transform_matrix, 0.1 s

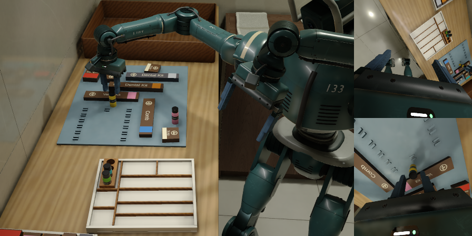R 243 -663 84, 0 0 -100, 27 -96 0, 38. L 419 -47 349, 24 -21 -95, -18 -97 17, 110. Base. Camera 1110 297 956, -62 -48 -62, -61 80 0
right matrix: 0.964 0.266 0.000 0.243 0.266 -0.964 0.001 -0.663 0.001 -0.001 -1.000 0.084; gripper: 0.038
left matrix: 0.953 -0.184 0.241 0.419 -0.133 -0.968 -0.214 -0.047 0.273 0.172 -0.947 0.349; gripper: 0.110
base: 0.000 0.000 0.000

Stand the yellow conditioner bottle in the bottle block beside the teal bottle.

right matrix: 0.964 0.266 0.001 0.243 0.266 -0.964 0.001 -0.663 0.001 -0.001 -1.000 0.065
left matrix: 0.953 -0.184 0.241 0.420 -0.133 -0.968 -0.214 -0.047 0.273 0.172 -0.947 0.349
